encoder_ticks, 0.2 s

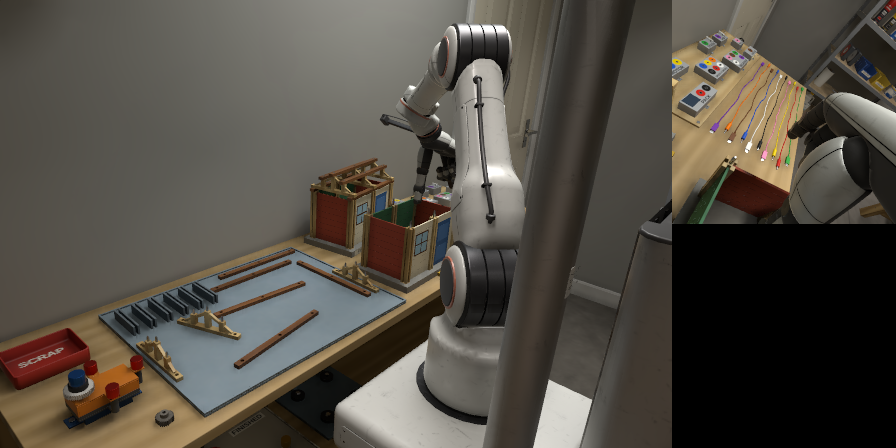R joints 44 29 85 -58 52 62, 503 -571 201, 1 -8 -100, -6 -100 8, 96, tips 22 -13 176, 22 146 177, 8 62 106, -14 57 94, -31 56 84. Torso joints 580. Base. Camera -208 623 616, 63 -69 -36, -73 -68 4
2552,2373,3020,1385,2641,2756,96,22,-13,176,22,146,177,8,62,106,-14,57,94,-31,56,84,580,0,0,2048

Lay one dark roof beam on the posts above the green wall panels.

2550,2369,3021,1385,2644,2754,77,22,2,177,22,137,178,8,62,105,-14,58,93,-30,56,84,580,0,0,2048
